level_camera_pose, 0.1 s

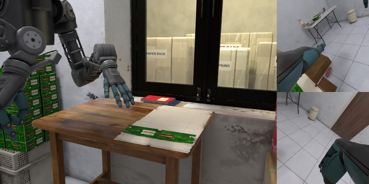R -280 203 502, 7 100 3, -32 6 -94, 0, tips 21 44 81, 17 48 125, 6 43 74, -10 40 66. L -98 225 845, -2 100 -9, -52 7 85, 26, tips 59 -102 76, 26 -136 106, 5 -149 106, -18 -143 99. Camera 383, 0 20 98, 100 0 0
R430551375507600503468506406000t500500500i500500500m500500500r500500500 L476556461498600491448507585026t500500500i500500500m500500500r500500500

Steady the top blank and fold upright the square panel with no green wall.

Rt500500501 L476556461498600491448507585000t504505504i497549504m500550511r503542514
